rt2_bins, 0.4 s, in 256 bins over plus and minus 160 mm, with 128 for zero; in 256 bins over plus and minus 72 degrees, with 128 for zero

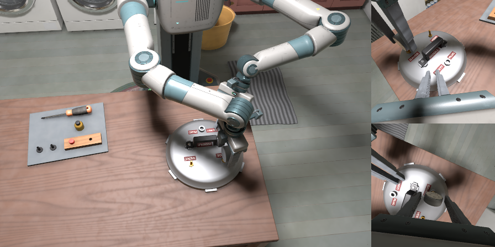R 752 -21 103, 0 0 -100, 99 12 0, 76. L 614 0 59, 42 -44 -79, -73 -69 0, 18. Base. Camera 1210 -301 1109, -52 14 -85, 22 97 3

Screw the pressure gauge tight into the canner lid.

0 128 128 128 128 129 213 103 128 128 128 128 128 128 220 128 128 128
